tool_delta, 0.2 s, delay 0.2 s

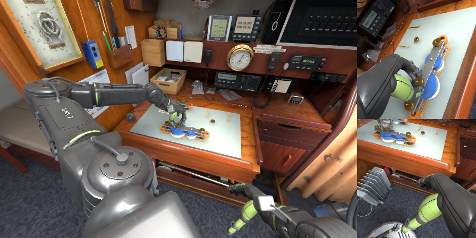R 155 464 165, -51 86 5, 29 12 95, 96, tips 15 -12 123, 21 106 124, 4 106 125, -13 107 122, -28 104 102. L -2 457 531, 0 100 0, -83 0 -56, 17, tips 16 -31 124, 24 -63 125, 6 -62 125, -10 -41 57, -22 -42 51. Base. Head 59 38. Camera 527, 0 62 78, 100 0 0

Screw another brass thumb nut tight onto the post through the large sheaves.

R500500500 L500499500500499567485t501485495i499507498m500507497r500498499l500500500 B500500500
